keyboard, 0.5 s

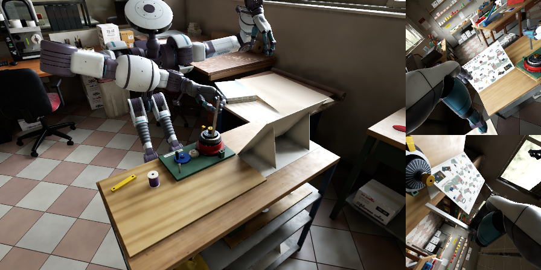R 56 451 863, 38 18 -91, 92 2 39, 5, tips 21 44 153, 29 68 154, 6 69 154. L 306 322 1308, 0 100 0, -49 0 87, 119, tips 21 14 152, 30 -130 154, 6 -130 154. Base. Camera 746, 0 56 83, 100 0 0

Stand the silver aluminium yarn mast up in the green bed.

R> d7 f62 k8 q9 l4 x5
